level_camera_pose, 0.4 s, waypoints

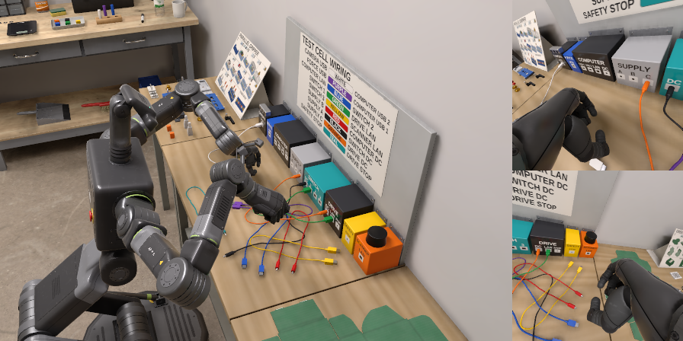R 39 941 1061, 5 97 25, 99 0 -17, 8, tips 18 30 107, 18 64 108, 7 43 74, -10 41 66, -22 39 60. L 1 1102 1495, 28 96 -7, -28 1 -96, 16, tips 17 -24 107, 17 -67 108, 7 -43 75, -10 -40 66, -21 -39 59. Base. Camera 1183, 0 59 81, 100 0 0
R510735515505597525599500483008t500500500i500500500m500500500r500500500l500500500 L500775624528596493472501404016t500500500i500500500m500500500r500500500l500500500 B500500500

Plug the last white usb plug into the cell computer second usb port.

Rl500500499 L494778624520597489451500413009t501496499i501503499m500500499l500500499
